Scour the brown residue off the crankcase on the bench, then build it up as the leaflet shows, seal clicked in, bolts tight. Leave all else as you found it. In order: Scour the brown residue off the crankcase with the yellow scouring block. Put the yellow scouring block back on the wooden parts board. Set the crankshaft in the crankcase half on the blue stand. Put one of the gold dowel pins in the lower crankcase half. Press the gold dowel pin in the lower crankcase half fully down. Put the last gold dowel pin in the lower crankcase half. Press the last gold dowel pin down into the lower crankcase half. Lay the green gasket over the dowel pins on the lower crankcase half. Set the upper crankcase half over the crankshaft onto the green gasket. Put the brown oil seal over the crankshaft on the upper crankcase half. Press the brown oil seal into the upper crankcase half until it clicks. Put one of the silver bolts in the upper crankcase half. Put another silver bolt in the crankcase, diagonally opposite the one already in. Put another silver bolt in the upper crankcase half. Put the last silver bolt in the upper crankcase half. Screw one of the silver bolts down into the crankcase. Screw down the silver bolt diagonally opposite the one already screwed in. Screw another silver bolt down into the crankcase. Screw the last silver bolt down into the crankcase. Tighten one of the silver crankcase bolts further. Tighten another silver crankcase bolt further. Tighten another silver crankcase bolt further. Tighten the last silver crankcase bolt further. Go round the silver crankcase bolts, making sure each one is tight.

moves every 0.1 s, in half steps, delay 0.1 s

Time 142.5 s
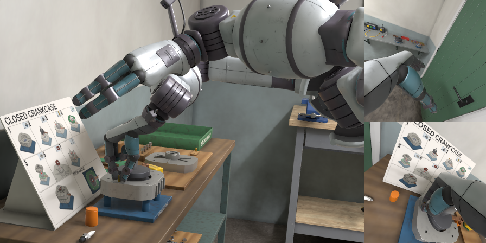C510 R463602625496600502410495543000t521546653i525568655m509556579e508534725 L463535510422561513514497599119t521514652i530370654m506370654e599505461

R500510500t503517494i503482493
R500512500t503520493i503480492
R500514500t504522492i504477490
R500500500t505525491i505475489
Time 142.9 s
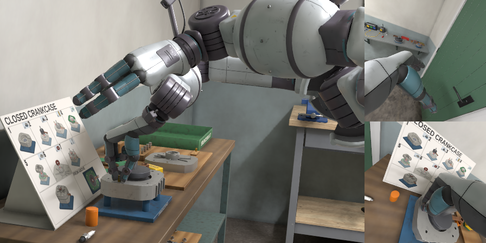C510 R463603625495600502410495543000t520546652i525568655m509556579e508535725 L463535510422561513514497599119t521514652i530370654m506370654e599505461

Rt505526490i505474488
Rm500500499
hold
hold
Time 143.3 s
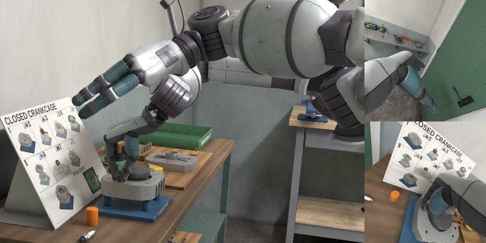C510 R463602625496600502410495543000t520547652i525568655m509556579e508535725 L463535510422561513514497599119t521514652i530370654m506370654e599505461

hold
Rt504519493i503480492
Rt501507498i501493498
Rt500499500i501500500
Ri500501500
Rt500499500
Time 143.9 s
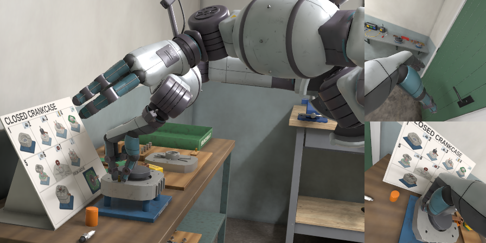C510 R463602625496600502410495543000t520545653i525569655m509556578e508535725 L463535510422561513514497599119t521514652i530370654m506370654e599505461

Ri500500499
Rt501497500i500502500
Rt501495500i499506499m500498503
Rt501494500i499507500m500500505
Rt501494500i499504500m500499510
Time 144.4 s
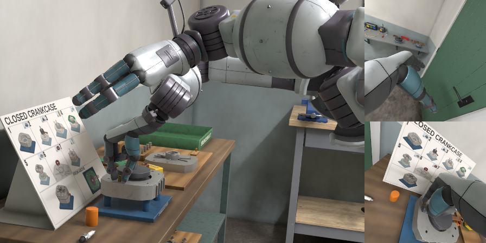C510 R463602625496600502410495543000t520543653i525572655m509556579e508535725 L463535510422561513514497599119t521514652i530370654m506370654e599505461

Rt501495501
Rt501496501m500501505
Rm500500503
Rm500500503
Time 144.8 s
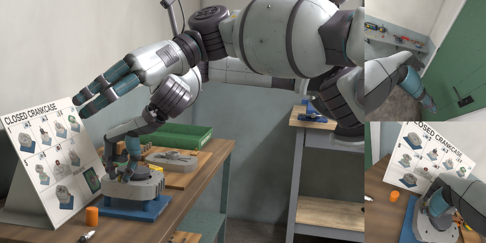C510 R463602625496600502410495543007t521538653i524576655m509555588e508535725 L463535510422561513514497599119t521514652i530370654m506370654e599505461

Rt501499501
R500502500m500500502
R500498500t501500501m500500502
R500492500
R500486500t500501500
